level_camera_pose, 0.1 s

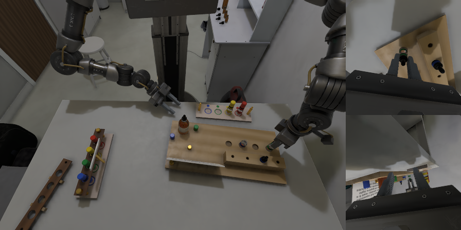R 3 641 458, 75 53 -41, 48 0 88, 48. L 394 591 249, 0 100 0, -73 0 -68, 20. Base. Camera 666, -1 84 54, 100 1 0
R501660365575553459548500588048 L598648312500600500427500432020 B500500500

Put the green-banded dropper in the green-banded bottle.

R501660364575553459548500588048 L599648312500600500403500475000
